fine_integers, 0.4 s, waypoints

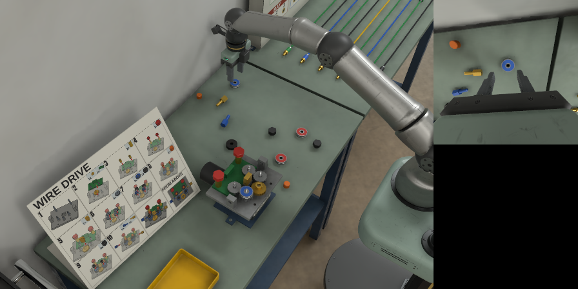R 737 -83 63, -1 0 -100, -2 -100 0, 49. Base. Camera 43 991 1249, 37 -51 -78, -82 -58 -1
73711,-8325,6306,-31385,336,98,4913,0,0,0

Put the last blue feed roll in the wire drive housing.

74297,-9005,4795,-31460,123,-2,4913,6,24,1
